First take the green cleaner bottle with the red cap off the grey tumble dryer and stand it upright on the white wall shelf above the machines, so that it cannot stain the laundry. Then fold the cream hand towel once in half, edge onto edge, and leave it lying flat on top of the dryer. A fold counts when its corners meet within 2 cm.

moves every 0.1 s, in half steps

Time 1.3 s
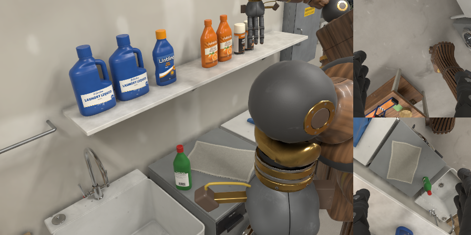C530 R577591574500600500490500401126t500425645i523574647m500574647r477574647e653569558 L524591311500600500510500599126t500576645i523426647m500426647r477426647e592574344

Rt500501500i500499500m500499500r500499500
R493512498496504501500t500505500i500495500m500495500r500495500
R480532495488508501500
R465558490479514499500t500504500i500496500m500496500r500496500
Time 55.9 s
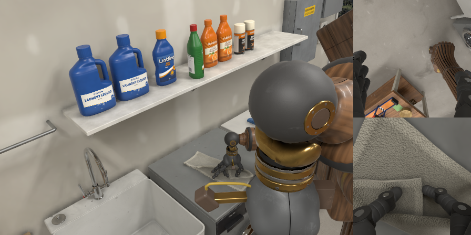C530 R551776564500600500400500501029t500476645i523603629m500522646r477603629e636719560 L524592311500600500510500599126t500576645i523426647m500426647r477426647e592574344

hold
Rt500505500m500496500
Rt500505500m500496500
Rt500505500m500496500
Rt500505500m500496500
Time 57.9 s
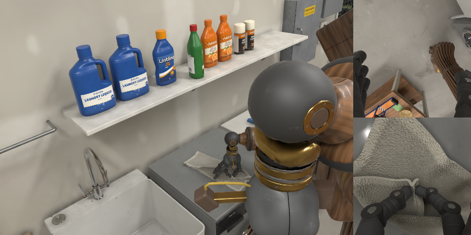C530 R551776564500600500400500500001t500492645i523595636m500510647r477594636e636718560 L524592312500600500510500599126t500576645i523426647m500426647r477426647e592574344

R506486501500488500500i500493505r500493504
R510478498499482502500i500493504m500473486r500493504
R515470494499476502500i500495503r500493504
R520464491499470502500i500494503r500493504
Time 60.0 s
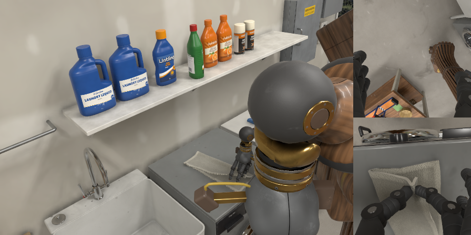C530 R563761549494600495424492436001t500492645i523578645m500510647r477577645e651710569 L524592311500600500510500599126t500576645i523426647m500426647r477426647e592574344

R498452525500494500500
R490458511499494502500
R486478493497494503500
R485514473497494503500
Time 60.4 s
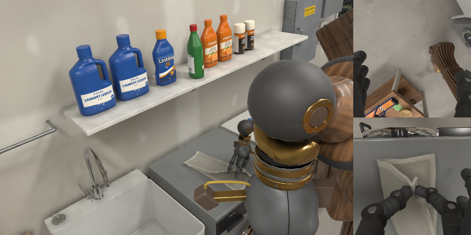C530 R561754551493600494427490432000t500492645i523578645m500510647r477577645e648702577 L524591312500600500510500599126t500576645i523426647m500426647r477426647e592574344

R484544461497492503500
R486558460497492505500
R486560466497494505500
R490556474499496502500
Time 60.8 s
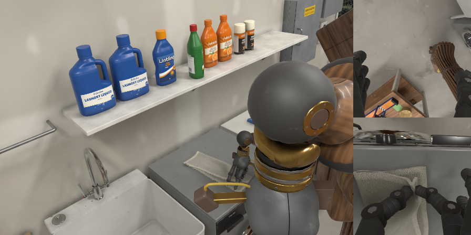C530 R558767542491599490430487429000t500492645i523578645m500510647r477577645e648718559 L524592311500600500510500599126t500576645i523426647m500426647r477426647e592574344

R493548481499496502500
R495536489
R496524493
R499512496500498502500
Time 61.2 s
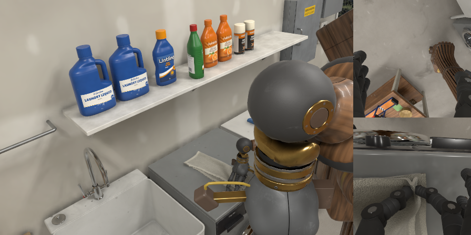C530 R557774540490599490432486428000t500492645i523578645m500510647r477577645e648723551 L524591312500600500510500599126t500576645i523426647m500426647r477426647e592574344

hold
hold
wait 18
R500498500t500516492i500501500m500475487r500501500
Rt500501497i500509496m500491494r500509496
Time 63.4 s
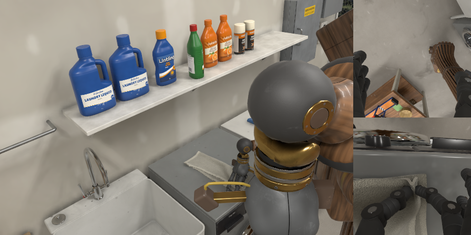C530 R557774540490599490432485428000t500492645i523578645m500510647r477577645e648723550 L524591312500600500510500599126t500576645i523426647m500426647r477426647e592574344

R500494500t500477501i500517491m500517500r500519490
R500492500t500465500i500517489m500532499r500518489
R500488500t500462499i500513491m500536500r500516488
R500482500500500498500t500476499m500523500r500509492
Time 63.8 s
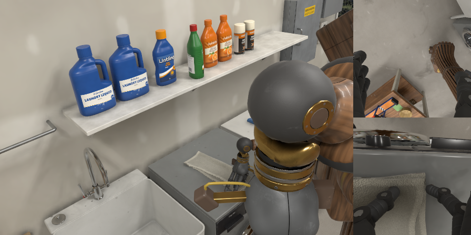C530 R557772540490599490432485428050t500466646i523594636m500534647r477595636e648722551 L524592312500600500510500599126t500576645i523426647m500426647r477426647e592574344

R500462500503500497500t500489498i500505496m500509499r500509492
R500440500505500495500t500497500
R500422500506500492500i500504497
R498414499507500494500i500504497r500504496
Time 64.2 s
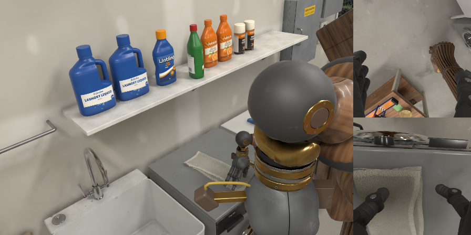C530 R557760540493600493432490427070t500455645i523598634m500543646r477600631e644721554 L524591312500600500510500599126t500576645i523426647m500426647r477426647e592574344

R500420498i500504496r500504496
R502434500500500502500i500504496
R502450501
R502466501499500502500i500502498
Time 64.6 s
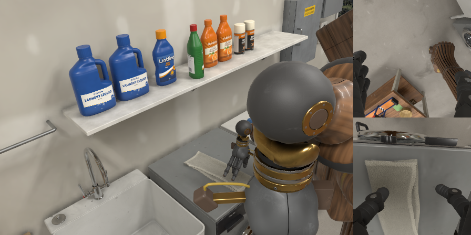C530 R557746540493600495432491427070t500455645i523599633m500543646r477600631e640717562 L524592312500600500510500599126t500576645i523426647m500426647r477426647e592574344

R500482500
hold
hold
Ri500503498
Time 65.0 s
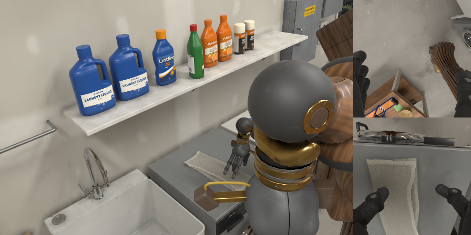C530 R557744540492600494432490427070t500455645i523597634m500543646r477600631e639716564 L524592312500600500510500599126t500576645i523426647m500426647r477426647e592574344

R499500502t500504499i500505495m500496500r500502498
R487500513502500501500t500511499m500488500
R471500526504502501500t500511499m500488500
R452502540504502501500t500512500m500488500
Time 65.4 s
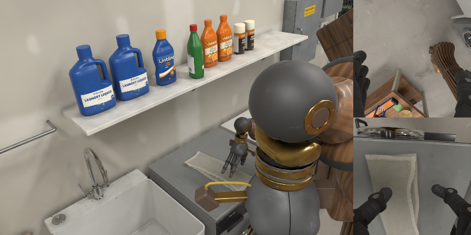C530 R554744543492600496432491428055t500462645i523601630m500535646r477600632e636716563 L524591312500600500510500599126t500576645i523426647m500426647r477426647e592574344

R437506554505502503500t500512500m500488500
R425512565507502502500t500502500m500499500
R419516573509504502500t500505499i500499501m500492498r500502498
R418522576509504504500t500503500i500501500m500497500r500503497
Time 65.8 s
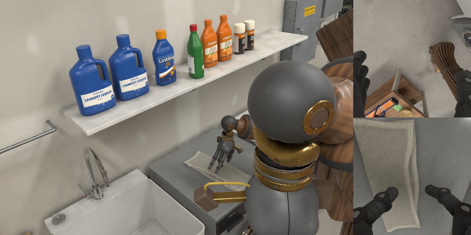C530 R538746556491600500430494429040t500470645i523602629m500527646r477599632e624716562 L524592312500600500510500599126t500576645i523426647m500426647r477426647e592574344

R417526574510502506500t500504500m500496500
R419530573510502506500t500504501
R419534573509502504500t500503500i500499501m500496500
R419540573509504504500t500509498i500496503m500486496r500501499
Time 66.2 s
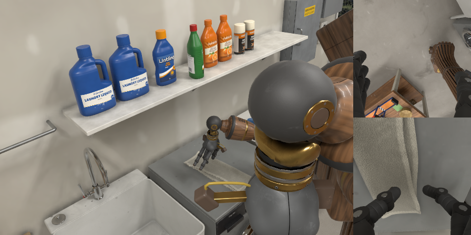C530 R520753573488599506429496430031t500474645i523603629m500523646r477599633e609716559 L524591312500600500510500599126t500576645i523426647m500426647r477426647e592574344

R419542571510504506500t500502500i500499501m500497500r500504497
R422544568510502506500m500503501r500503498
R427544565509502504500t500498501i500502498r500504496
R434542559509502504500r500502498
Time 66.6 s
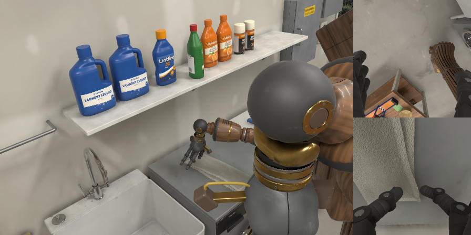C530 R503762587486598512428498431026t500477645i523602629m500521646r477601631e592710555 L524592312500600500510500599126t500576645i523426647m500426647r477426647e592574344

R441538553509502504500r500503497
R455536542507502504500t500499500i500503497r500503498
R466532531r500504496
R478524520505500503500i500504496r500503497
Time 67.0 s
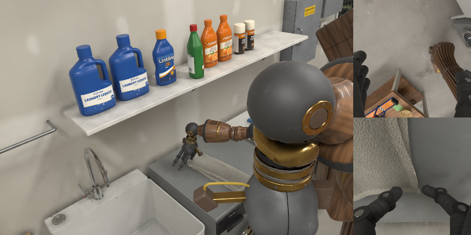C530 R492770597485598516427500432029t500476645i523600631m500522646r477601630e578701552 L524592312500600500510500599126t500576645i523426647m500426647r477426647e592574344

R486514512r500501499
hold
R499500502i500504496
Ri500504496
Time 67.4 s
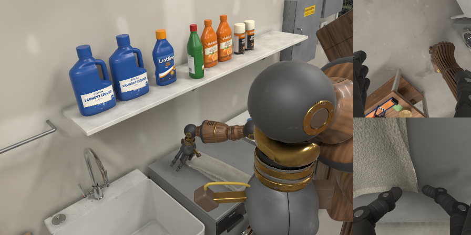C530 R490772598484597518427500432029t500476645i523600632m500522646r477602629e575698552 L524591312500600500510500599126t500576645i523426647m500426647r477426647e592574344

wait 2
R502504501
R502508501
R502508501
R500508502
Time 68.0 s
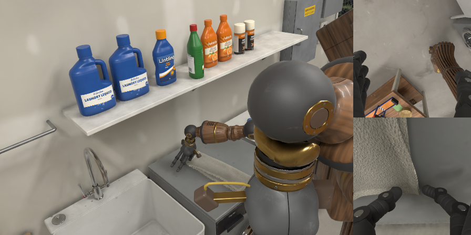C530 R490774599484597517427500432029t500476645i523600632m500522646r477602629e575698552 L524592312500600500510500599126t500576645i523426647m500426647r477426647e592574344

R500510502
R500510500
R500508500
R500508500
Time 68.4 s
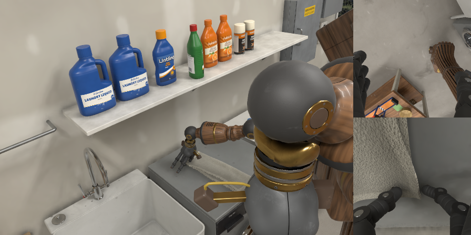C530 R490776599484597517427500432029t500476645i523600632m500522646r477602629e574697552 L524592312500600500510500599126t500576645i523426647m500426647r477426647e592574344

R502510500
R502512500
R500500500
R500498500t500499501
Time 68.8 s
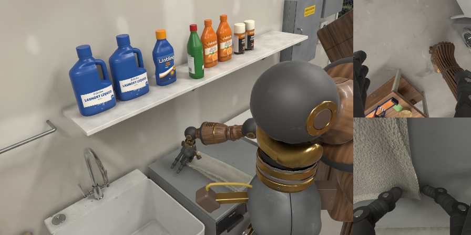C530 R490776599484597518427500432029t500476644i523600632m500522646r477602629e573696551 L525592311500600500510500599126t500576645i523426647m500426647r477426647e592574344

hold
hold
hold
hold
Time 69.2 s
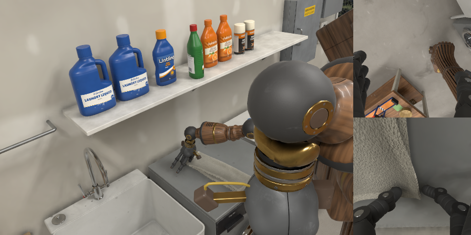C530 R490776599484597518427500432029t500476645i523600632m500522646r477602629e573696551 L524592311500600500510500599126t500576645i523426647m500426647r477426647e592574344

R502500501t500505500i500503497m500495500
hold
Rt500505500m500495500
Rt500505500m500495500
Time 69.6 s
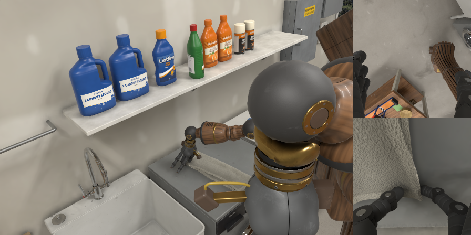C530 R490776599484597518427500432021t500479645i523599632m500518647r477602629e574697552 L524591312500600500510500599126t500576645i523426647m500426647r477426647e592574344

Rt500505500m500495500
Rt500505500m500495500
Rt500505500m500495500
Rt500505500m500495500
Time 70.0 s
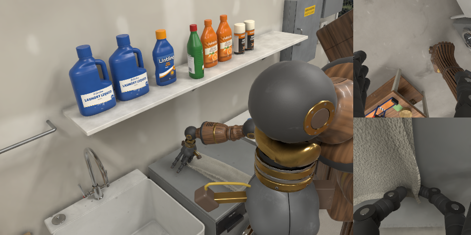C530 R491776599484597518427500432012t500484645i523599632m500513647r477602629e574697552 L524592311500600500510500599126t500576645i523426647m500426647r477426647e592574344

Rt500505500m500495500
Rt500505500m500495500
Rt500505500m500495500
Rt500505500m500494500
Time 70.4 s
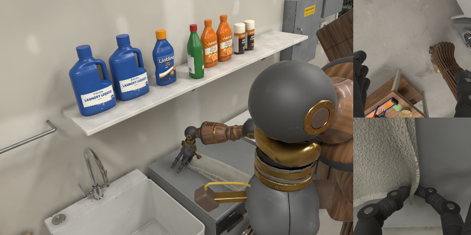C530 R490776599484597518427500432003t500488646i523599632m500509648r477602629e574697552 L524591311500600500510500599126t500576645i523426647m500426647r477426647e592574344

Rt500506499m500494499
Rt500502499m500492499
Rt500506498i500503497m500492497
Rt500512495i500501499m500483492r500496504
Rt500518492i500498502m500475486r500494505
Rt500520491i500495504m500473484r500494505
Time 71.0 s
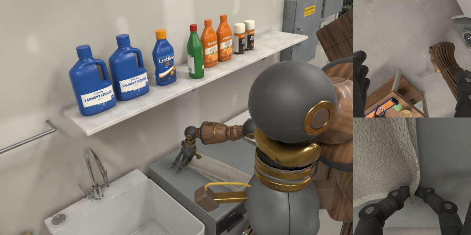C530 R490776599484597518427500432000t500489646i523597634m500507648r477598633e574697552 L524592311500600500510500599126t500576645i523426647m500426647r477426647e592574344

Rt500519491i500494504r500494505
Ri500494504r500494505
R500500500i500495504r500493505
R500490500i500493504
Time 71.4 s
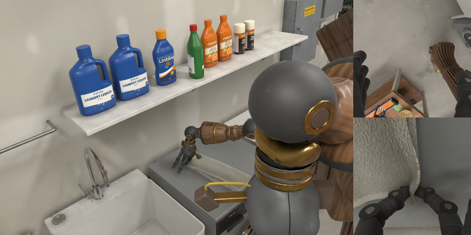C530 R490776599484597518427500432000t500489646i523590639m500507648r477591638e574697552 L524592312500600500510500599126t500576645i523426647m500426647r477426647e592574344

R500476502i500493504
R503462505i500496502r500496502
R507456504i500495502r500495503
R509462504i500495502r500495503
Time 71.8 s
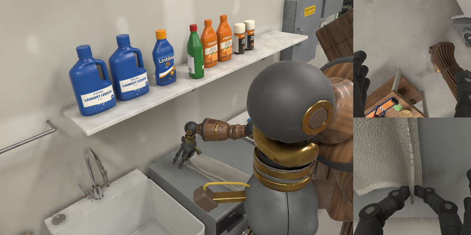C530 R491768600483597518427500432000t500489646i523583643m500507648r477586641e577699553 L524591312500600500510500599126t500576645i523426647m500426647r477426647e592574344

R507472504i500495502r500495503
R503484503i500496502
hold
hold
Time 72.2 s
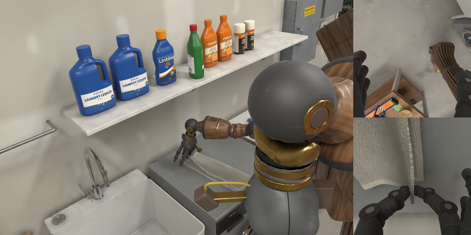C530 R492765600484597518427500432000t500489646i523578645m500507648r477582644e579700554 L524591312500600500510500599126t500576645i523426647m500426647r477426647e592574344

hold
hold
R497502503
R491508506
R488518509
